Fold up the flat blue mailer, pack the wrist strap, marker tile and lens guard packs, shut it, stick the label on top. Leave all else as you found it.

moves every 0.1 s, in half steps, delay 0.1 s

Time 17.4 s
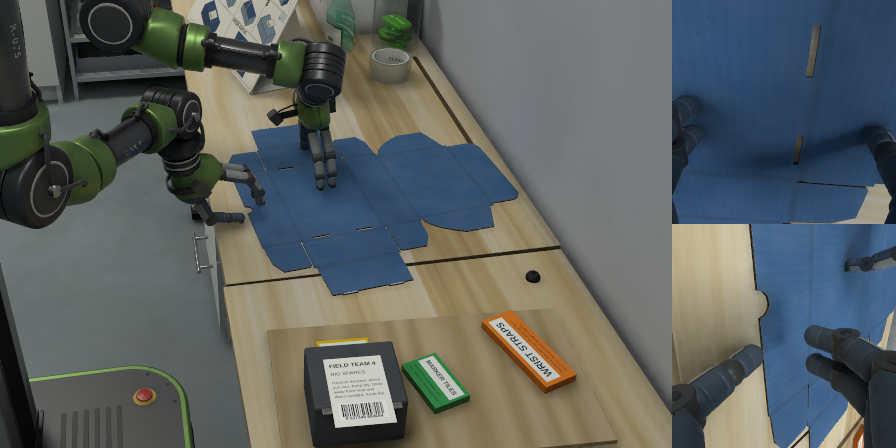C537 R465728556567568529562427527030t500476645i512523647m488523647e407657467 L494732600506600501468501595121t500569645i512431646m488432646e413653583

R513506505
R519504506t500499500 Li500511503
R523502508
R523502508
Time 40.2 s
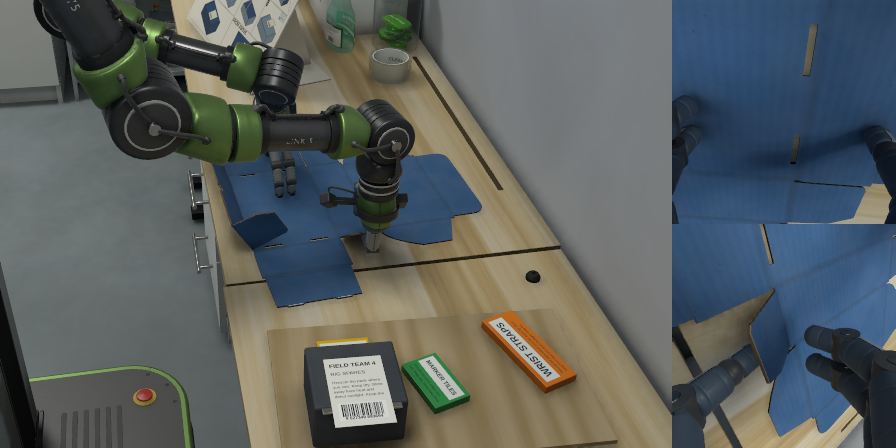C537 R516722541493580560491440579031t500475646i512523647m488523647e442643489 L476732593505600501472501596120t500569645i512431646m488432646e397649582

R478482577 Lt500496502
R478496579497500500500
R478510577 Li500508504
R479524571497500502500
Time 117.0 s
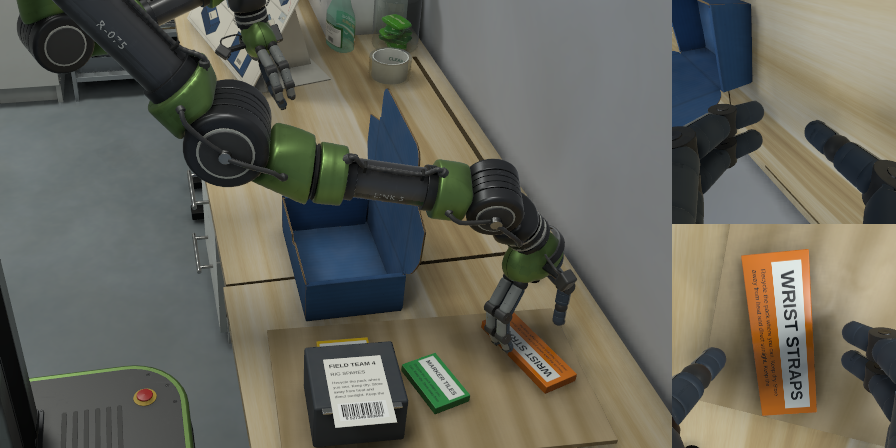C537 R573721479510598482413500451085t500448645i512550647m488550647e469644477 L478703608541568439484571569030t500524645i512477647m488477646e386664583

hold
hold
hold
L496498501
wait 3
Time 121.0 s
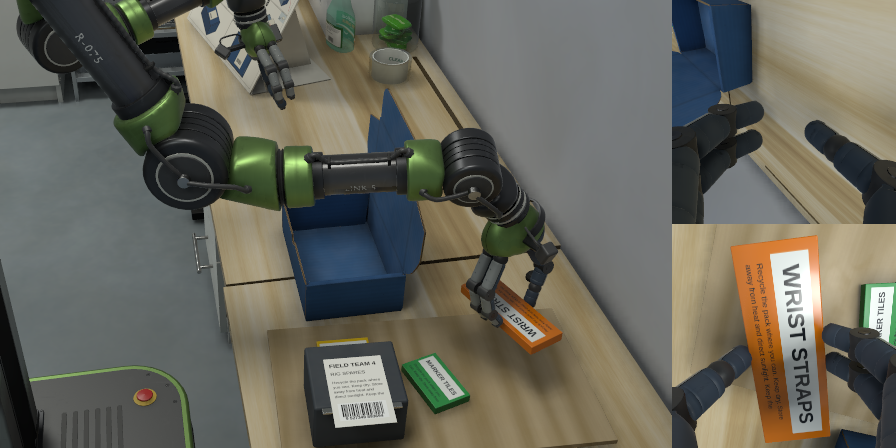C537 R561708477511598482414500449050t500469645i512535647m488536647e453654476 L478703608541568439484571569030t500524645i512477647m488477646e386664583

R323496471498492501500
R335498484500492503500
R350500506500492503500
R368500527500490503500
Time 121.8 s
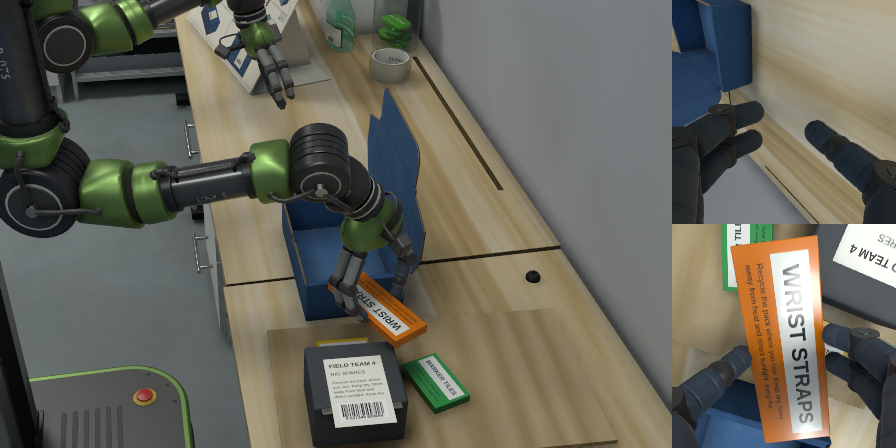C537 R516708478512598483419500441050t500469645i512535647m488536647e410664475 L477703608541568439484571569030t500524645i512477647m488477646e386664583

R458500645500490500500
R469500664501492502500
R475500684501492502500
R478502691503492500500
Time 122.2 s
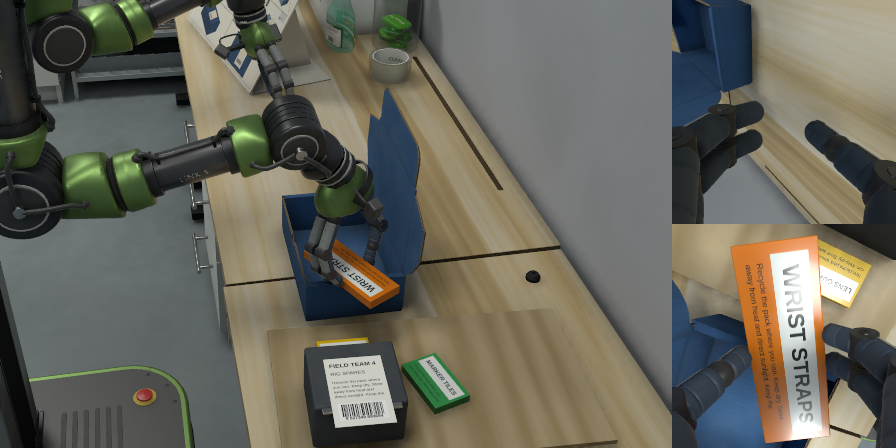C537 R509708498513598483422499438050t500469645i512535647m488536647e405664474 L477703608541568439484571569030t500524645i512477647m488477646e386664583

R483508656502492499500
R488514604502492499500
R491512553 L497498500
hold
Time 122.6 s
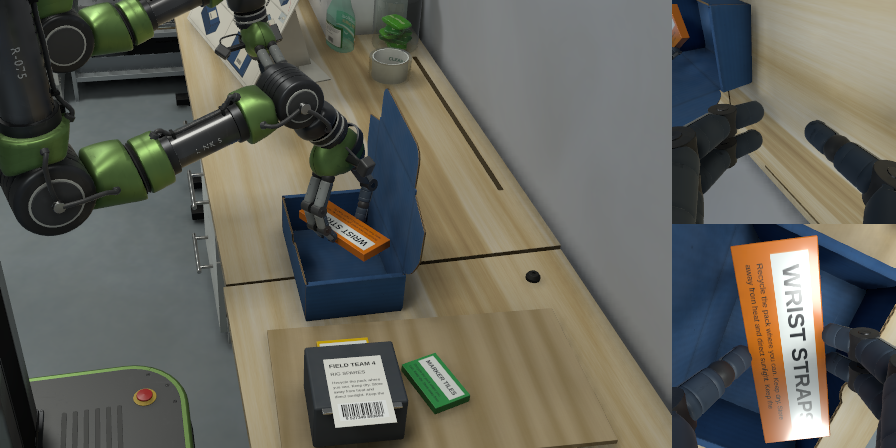C537 R506709523514598483424499435050t500469645i512535647m488536647e412664476 L478703609541568439484571569030t500524645i512477647m488477646e386664583

R497502507
hold
hold
hold
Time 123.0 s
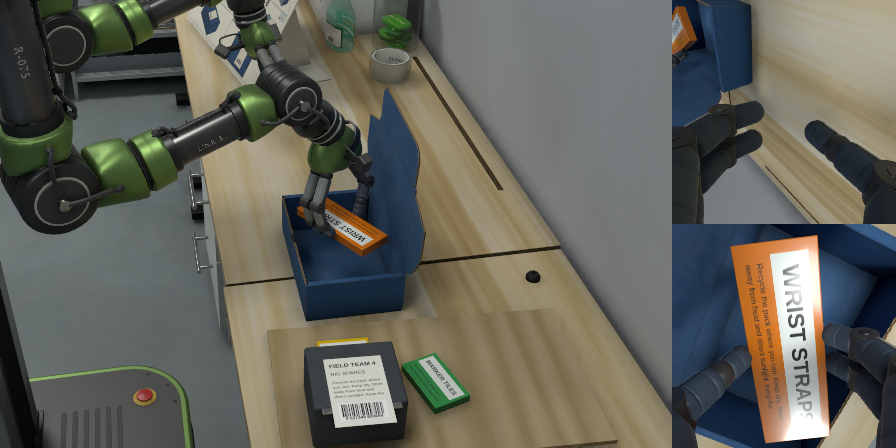C537 R506710526514598484425500433050t500469645i512535647m488536647e413664477 L477703608541568439484571569030t500524645i512477647m488477646e386664583

R502512499
R502528499
R502552499
R502572499
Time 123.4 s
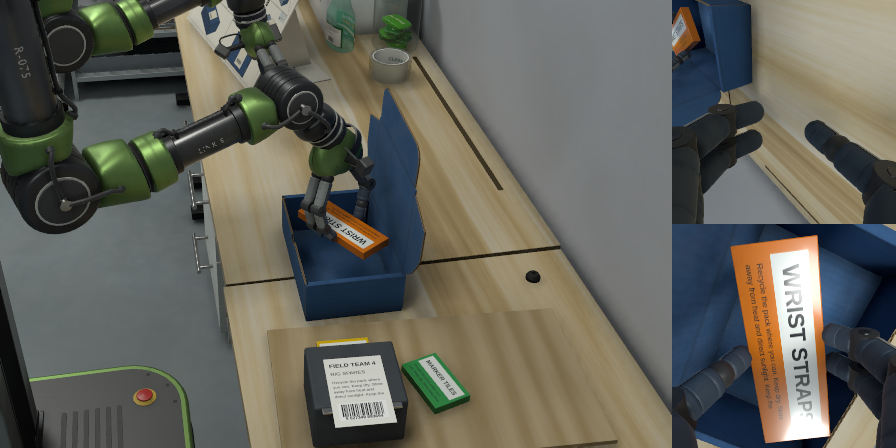C537 R506712526514598484425500433050t500469645i512535647m488536647e413664477 L477703609541568439484571569030t500524645i512477647m488477646e386664583

R502586499
R499590498
R499576498
R498556497
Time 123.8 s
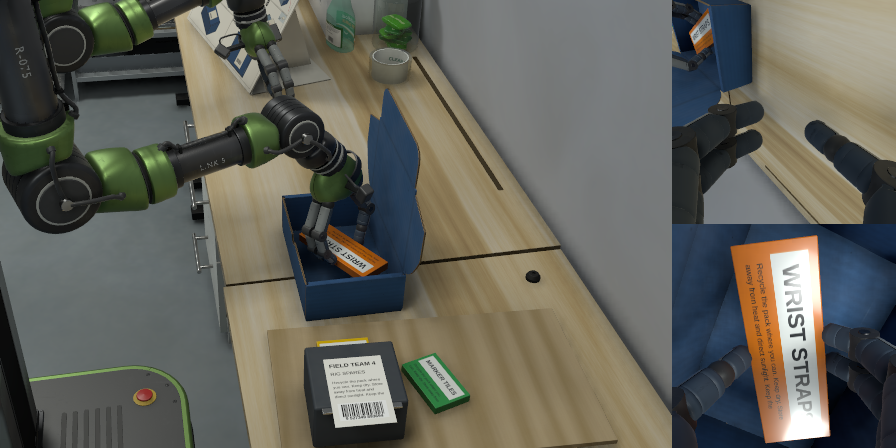C537 R507725526514598484425500434050t500469645i512535647m488536647e413664477 L477703609541568439484571569030t500524645i512477647m488477646e386664583

R499532498
hold
hold
hold
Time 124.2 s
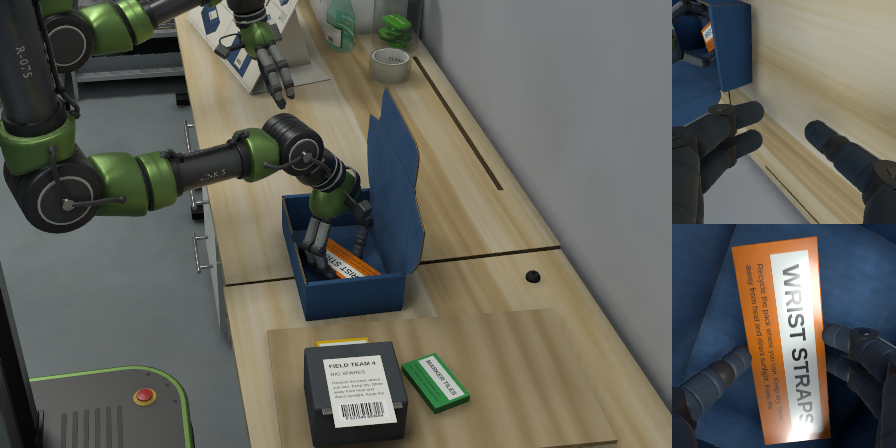C537 R507730526514598484425500433050t500469645i512535647m488536647e413664477 L477703609541568439484571569030t500524645i512477647m488477646e386664583

hold
L499500498
R497502500
Re504484502 Le500484500
Re505470504 L499500498e499470498
Re508456504 Le497456500
Re509452506 Le497452500
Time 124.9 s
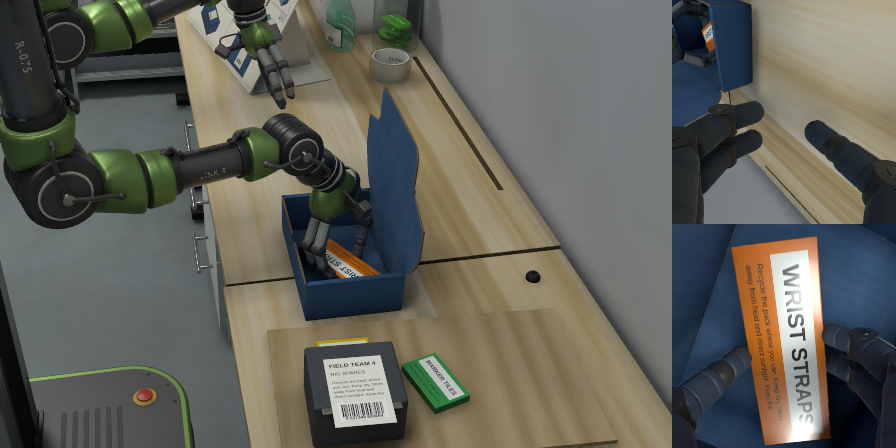C537 R507730526514598484425500433050t500468645i512535647m488536647e414663477 L478703608541568439484571569030t500524645i512477647m488477646e386663583

R499500498e509452506 Le499452498
Re509456506 L497498500e499458498
Le500466500
hold
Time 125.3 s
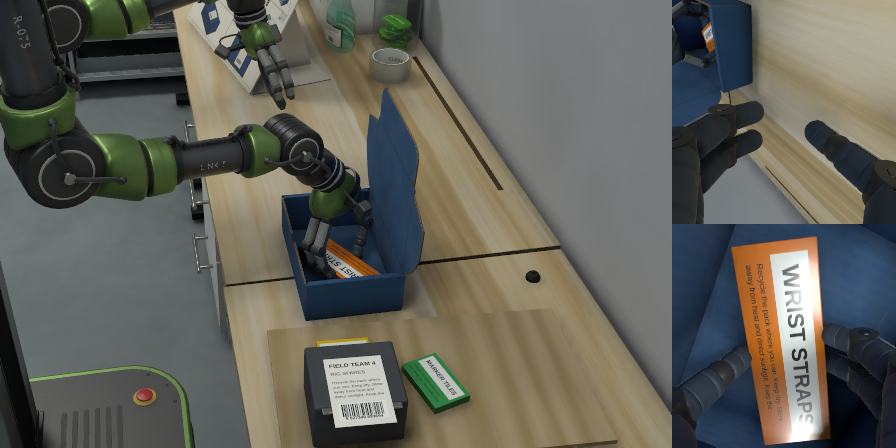C537 R507730526513598484425499433050t500468645i512535647m488536647e415655478 L478703608541568439484571568030t500524645i512477647m488477646e386656583

hold
hold
hold
R499498498t500507499i500491498m500496499
Rt500503500i500496500m500498500
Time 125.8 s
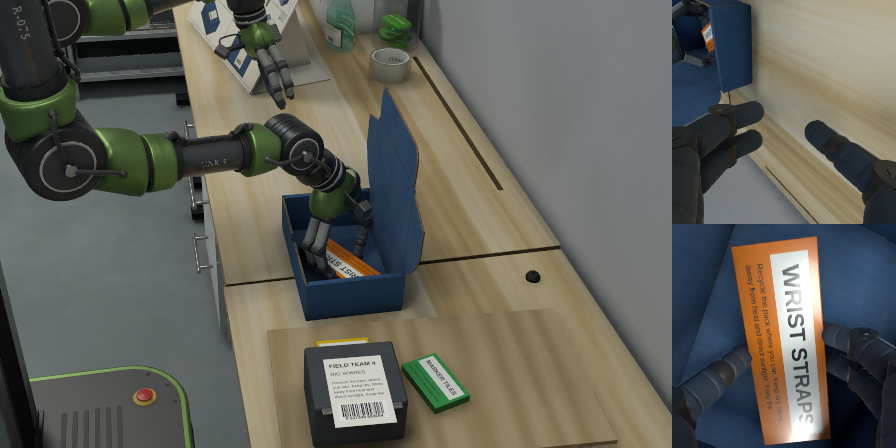C537 R507730526513598484425500433050t500468645i512535647m488536646e416653478 L477703609541568439484571569030t500524645i512477647m488477646e385653583

R497496500t500499500i500501500m500501500
Rt500499500i500502500m500502500
R497492500t500498500i500503500m500503500
R499484498t500497500i500504500m500504500
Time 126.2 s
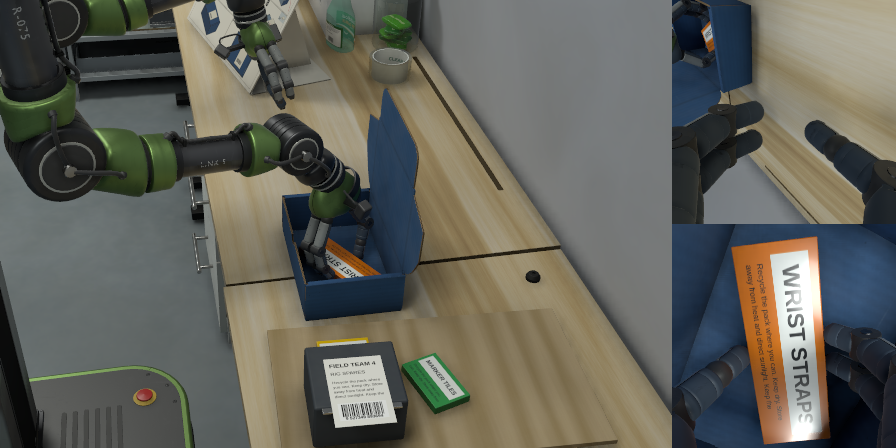C537 R507730526514598484425500433054t500466646i512537647m488538646e415653478 L477703609541568439484571569030t500524645i512477647m488477646e385653583

R499468498t500488500i500509500m500509500
R499448498502496496500t500481500i500516500m500517500
R498418494512476482500t500479500i500518500m500519500
R495396486517452466500m500511500
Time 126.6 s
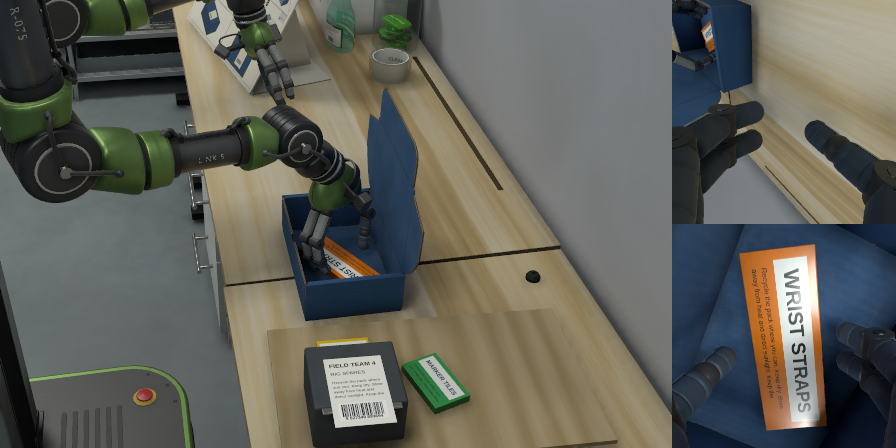C537 R507725526515598485426501433081t500452646i512549647m488550647e414653478 L477703609541568439484571569030t500524645i512477647m488477646e385653582

R494400475515430462500
R496416466506418467500m500501500
R498436455493406473500
R499450440482394474500t500499500
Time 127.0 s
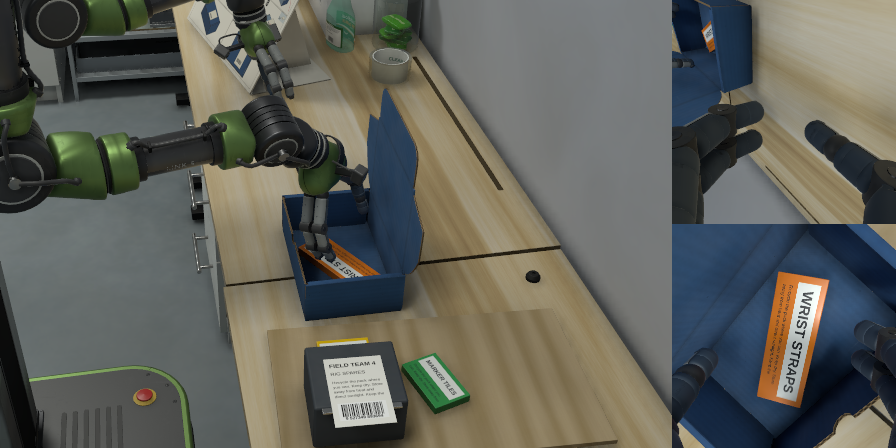C537 R506712523533594499454515412099t500442646i512558647m488558647e403653471 L477703608541568439484571569030t500524645i512477647m488477646e385653582

R500462424473382472500
R499472412465374471500
R498480406459370470500
R496486405452368470500
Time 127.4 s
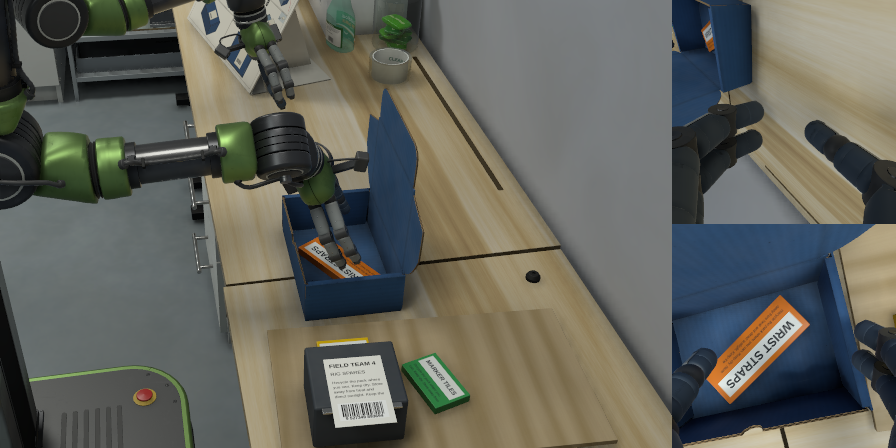C537 R507706511543590509513503401100t500441646i512558647m488558647e400652473 L478703609541568439484571569030t500524645i512477647m488477646e386653583

R496490405446370472500
R500492407440372474500
R504492412432376477500
R508492418427378476500
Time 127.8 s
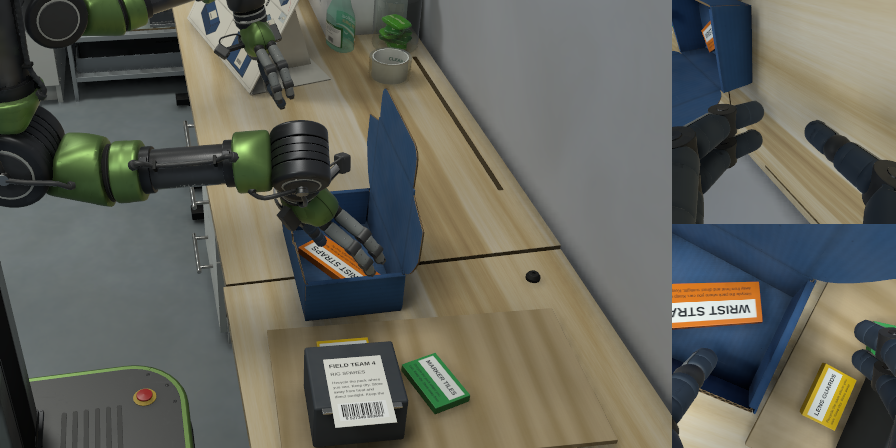C537 R507704497549586516570472434100t500441646i512558647m488558647e405653475 L477703608541568439484571569030t500524645i512477647m488477646e385653583

R511492426421382478500
R517494434419384482500
R525494441415386487500
R534492444413384495500
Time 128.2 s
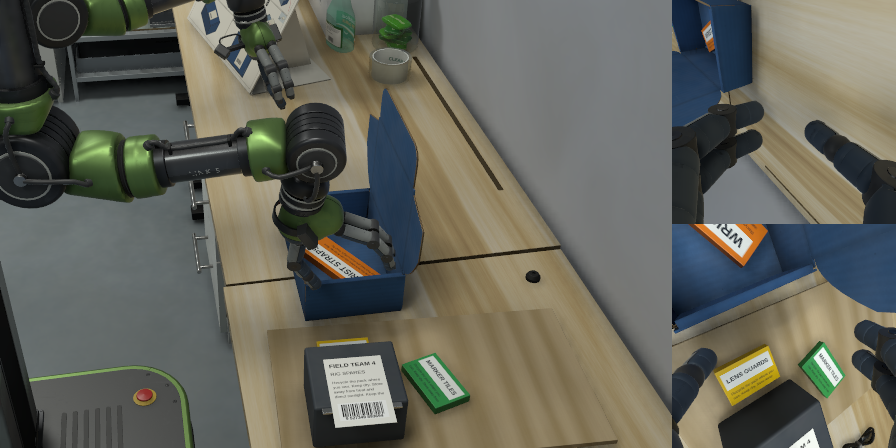C537 R509704486550585514586449501100t500441646i512558647m488558647e409653475 L477703608541568439484571569030t500524645i512477647m488477646e385653583

R544492444413384502500
R556494444415382508500
R569496442420380512500
R582500440427376515500
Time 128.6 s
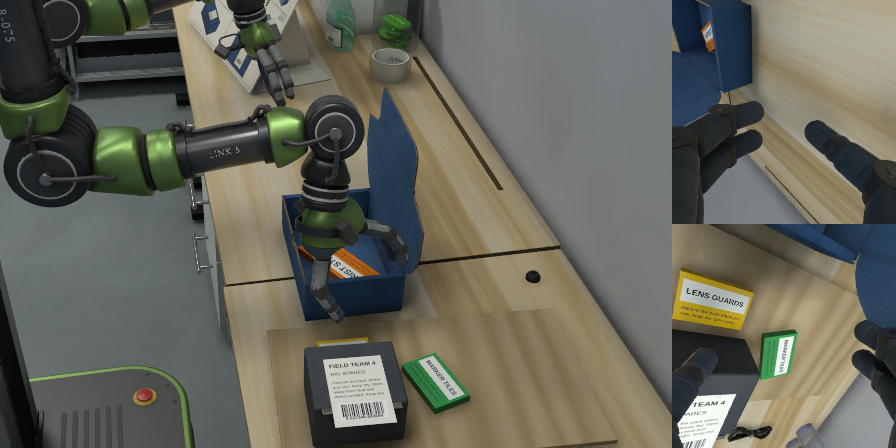C537 R515703478544590505564465568100t500441646i512558647m488558647e415653476 L477703608541568439484571569030t500524645i512477647m488477646e385653583

R591506438434372517500
R600518434439370518500
R598536438445374519500
R584560448457390518500
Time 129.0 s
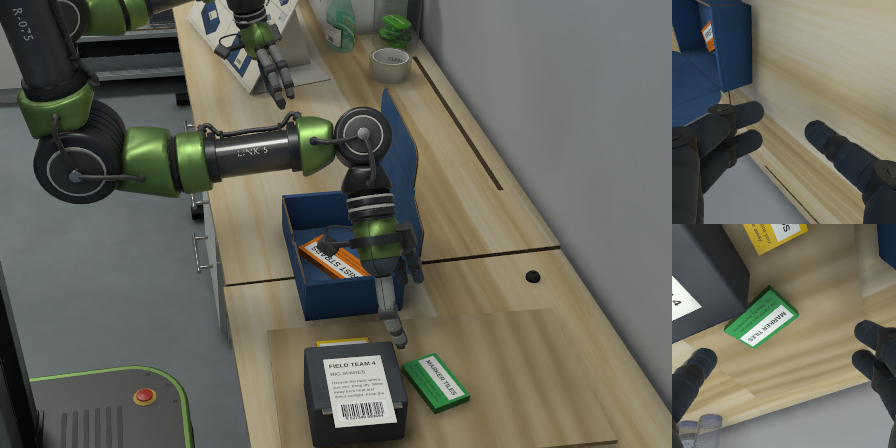C537 R528705469534594501507496600100t500441646i512558647m488558647e424652477 L477703608541568439484571569030t500524645i512477647m488477646e385653582

R562580463470410526500
R544590476486434546500
R530582486496454557500
R519554492499474547500
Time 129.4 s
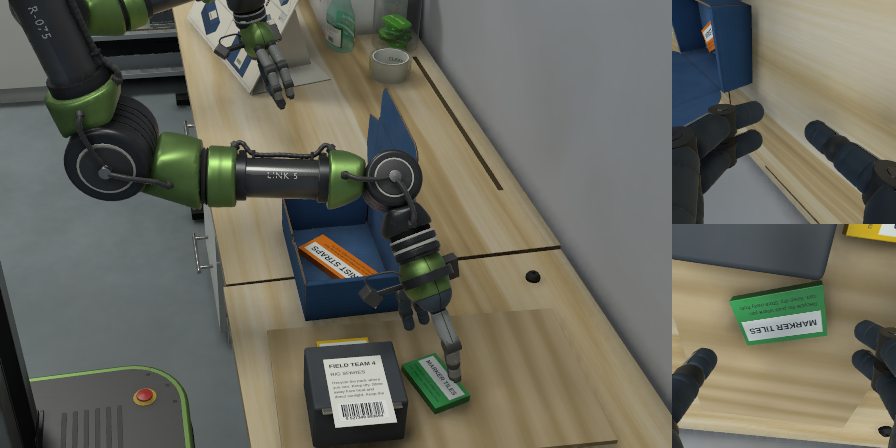C537 R538717463516599499461507592100t500441646i512558647m488558647e434650476 L477703608541568439484571569030t500524645i512477647m488477646e385653582

hold
R500508500501496512500
hold
hold
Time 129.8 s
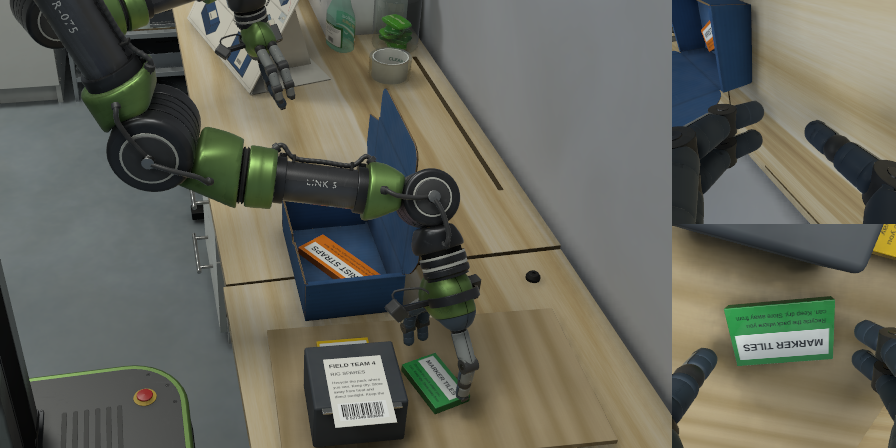C537 R539722462500600500453500588100t500441646i512558647m488558647e446646476 L478703608541568439484571569030t500524645i512477647m488477646e385653582

hold
R499518496
R500538493500502500500
R500546493
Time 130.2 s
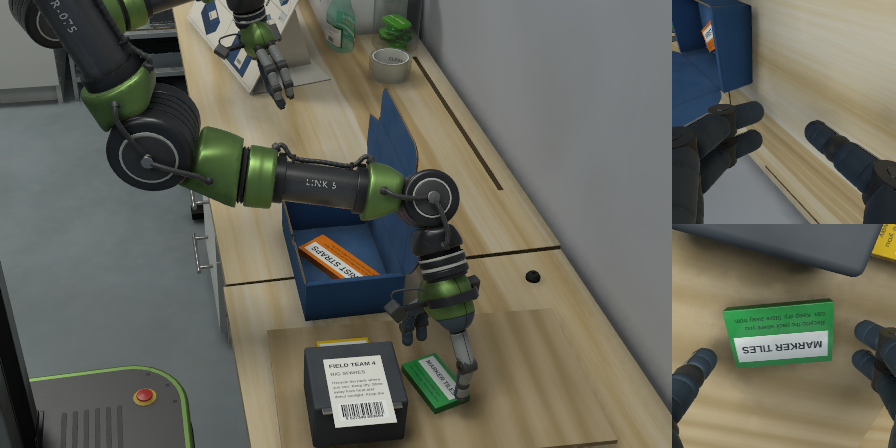C537 R539723462500600500453500588100t500441646i512558647m488558647e447646476 L477703608541568439484571569030t500524645i512477647m488477646e385653582

R499540496
hold
R497512500
hold
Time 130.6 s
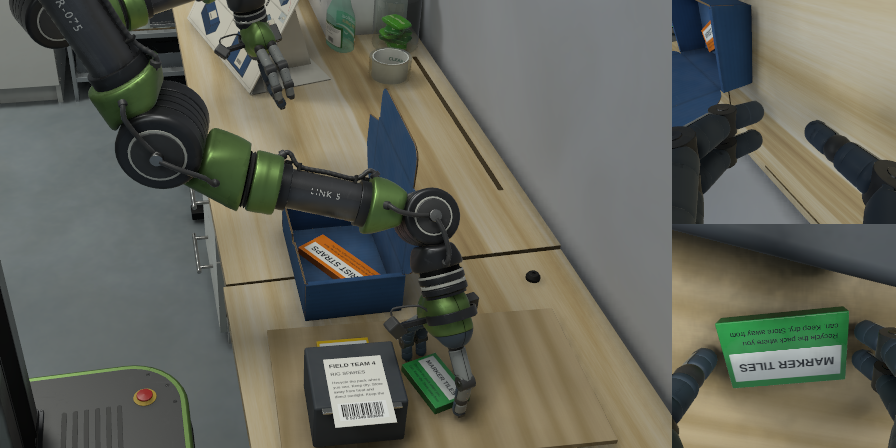C537 R539729462499600500454500589100t500441646i512558647m488558647e449645476 L477703608541568439484571569030t500524645i512477647m488477646e385653582

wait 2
Rt500503500i500497500m500496500
R499500498t500504500
Rt500504500i500496500m500496500
Rt500504500i500496500m500495500
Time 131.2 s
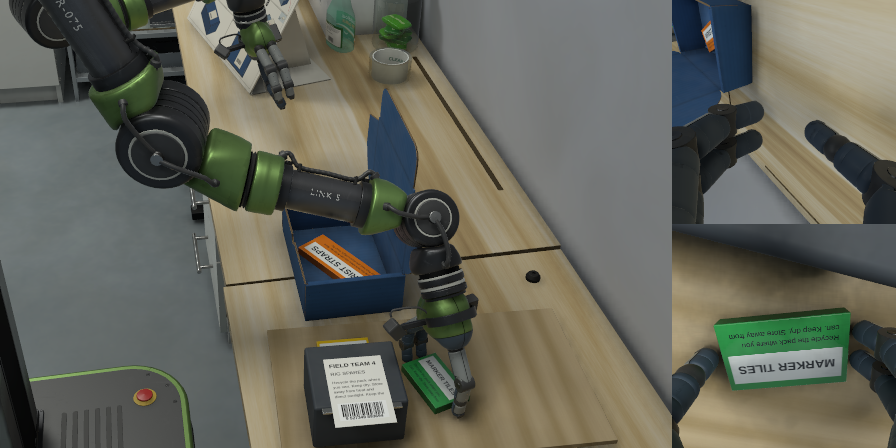C537 R539730462500600500454500589096t500443646i512556647m488555647e450645476 L477703608541568439484571569030t500524645i512477647m488477646e385653582

Rt500504500i500496500
Rt500504500i500496500m500495500
R498490501t500499500i500496500m500500499
R498476501t500499500i500496500m500501500
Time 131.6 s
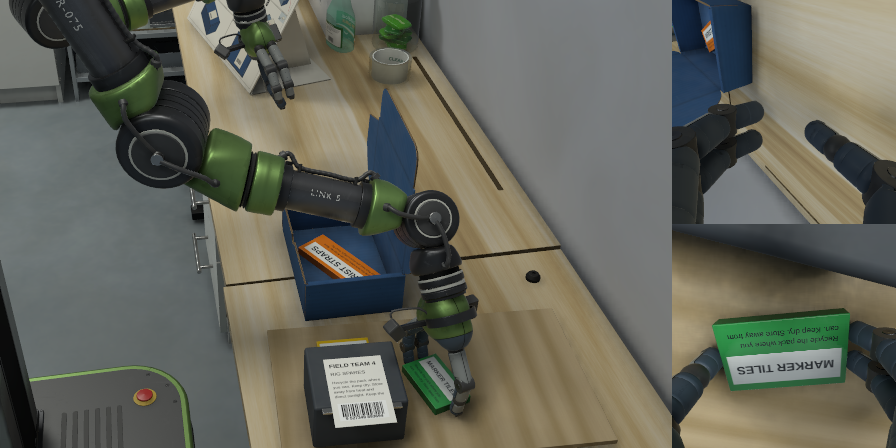C537 R539730461500600500454500589088t500447646i512552647m488552647e450644476 L477703608541568439484571569030t500524645i512477647m488477646e385653582

R498452501t500503500i500500499m500498500
R497434500t500508500i500498500m500495501
R497440500t500511500i500496500m500492500
Ri500493500
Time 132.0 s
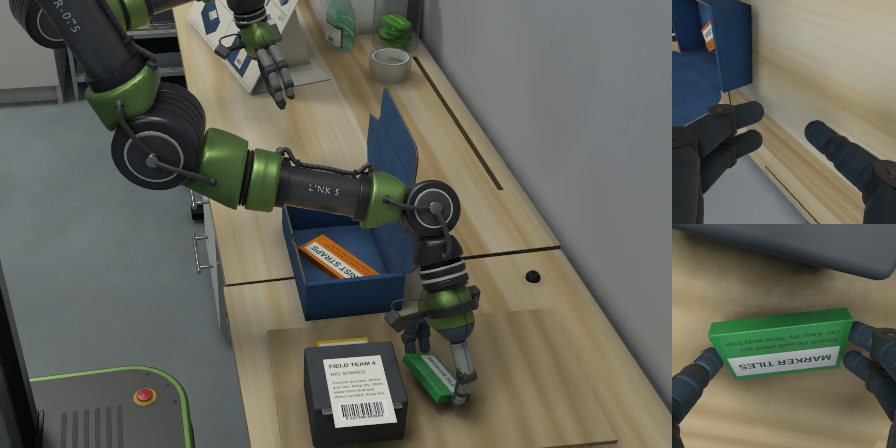C537 R539725462500600500454500589086t500448646i512552646m488550647e448645476 L477703608541568439484571569030t500524645i512477647m488477646e385653582

Rt500509500i500488500m500493500
Rt500509500i500486500m500494500
hold
hold
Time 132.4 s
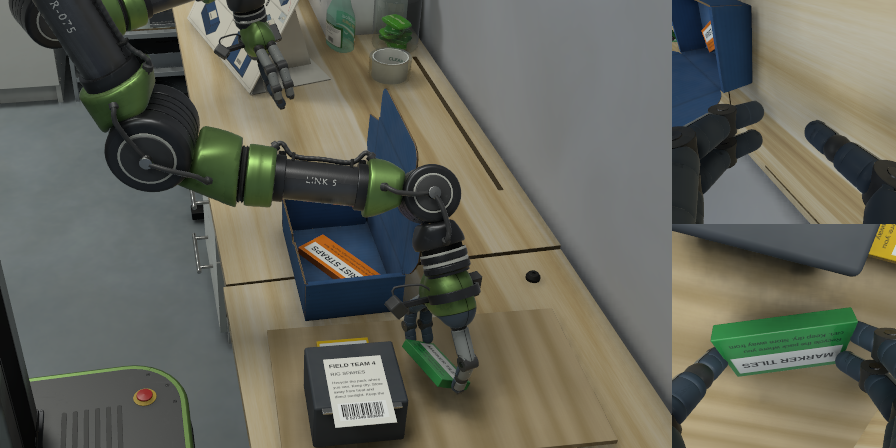C537 R539720461500600500454500589082t500450645i512553646m488545647e446646476 L477703608541568439484571569030t500524645i512477647m488477646e385653582

R498470501
R497444502
R485420513500498500500
R466412529500494500500
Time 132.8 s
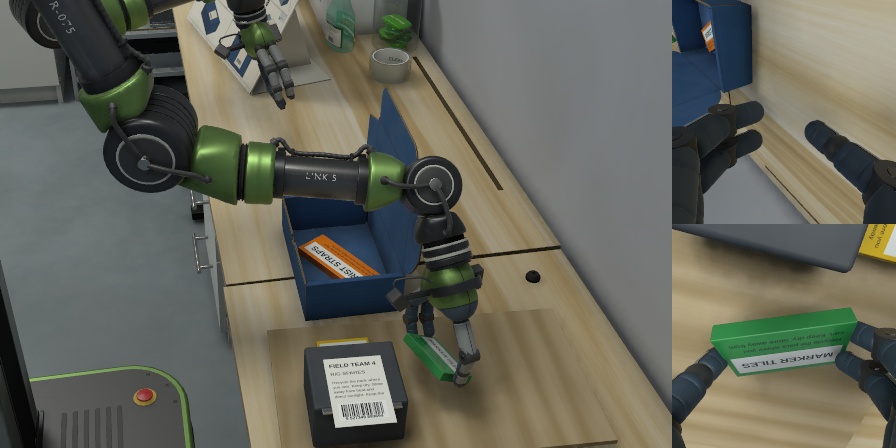C537 R539716462500600500454500589082t500450645i512552646m488545647e446646476 L477703608541568439484571569030t500524645i512477647m488477646e385653582

R435428558500490500500
R411448585500488500500
R395472608500486500500
R397486624500486500500
